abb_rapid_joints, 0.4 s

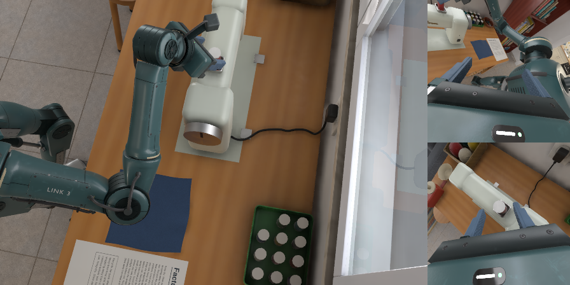R joints 52 40 -28 107 -131 97 31, 562 -252 313, 58 10 -81, 9 -99 -6, 61. L joints 66 38 -20 123 -59 86 18, 305 72 498, -14 -86 -48, -90 -8 42, 110. Torso joints 410. Camera 313 -670 1122, 17 28 -94, 83 -56 -2
T_ROB_R: MoveAbsJ [52.1,40.1,-27.8,106.6,-131.4,96.9,31.2], vmax, fine, tool0;
T_ROB_R: g_MoveTo 60.6;
T_ROB_L: MoveAbsJ [65.5,37.6,-20.4,122.5,-59.0,85.7,17.6], vmax, fine, tool0;
T_ROB_L: g_MoveTo 110.0;
Set_torso [410.1];

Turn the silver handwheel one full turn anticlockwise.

T_ROB_R: MoveAbsJ [40.0,45.9,-8.3,115.0,-116.5,94.8,36.5], vmax, fine, tool0;
T_ROB_R: g_MoveTo 78.0;
T_ROB_L: MoveAbsJ [65.7,37.6,-20.4,122.5,-58.9,85.7,17.7], vmax, fine, tool0;
Set_torso [409.1];
